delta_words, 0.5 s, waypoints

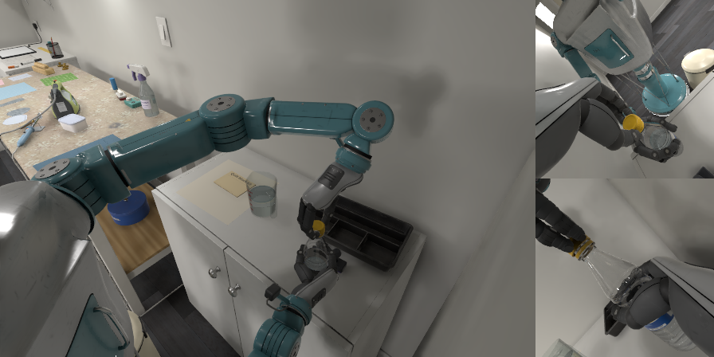R 83 545 453, -10 0 100, 100 -1 10, 15, tips 15 30 122, 21 65 123, 5 55 123. L 84 436 419, 0 100 0, 78 0 63, 23, tips 15 -25 124, 21 -64 125, 4 -61 125. Camera 655, -2 60 80, 100 3 0

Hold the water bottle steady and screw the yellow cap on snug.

R right 0 tipaway 0 close 15t503519494i499492498m500491496 L up 1 tipaway 0 open 6t500503500i500497500m500498500
